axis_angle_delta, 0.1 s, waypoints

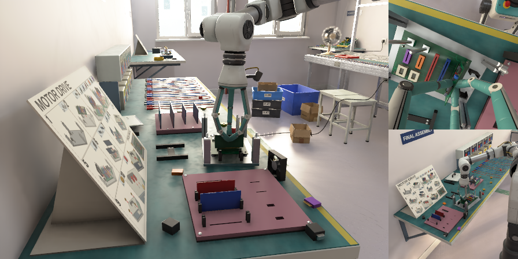R 452 -334 63, 4 1 -100, 35 93 2, 0, tips 0 -8 197, 4 5 197, -2 5 198. Base. Camera 762 423 361, -25 -91 -32, -96 27 -1

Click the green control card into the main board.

position: -0.2 -0.1 -1.6; rotation: 0.85 0.23 0.48 0.3; gripper: 5.5; thumb: 0.0 3.1 -1.4; index: -3.7 -2.3 -2.4; middle: 3.7 -2.6 -2.6
base: 0.0 0.0 0.0
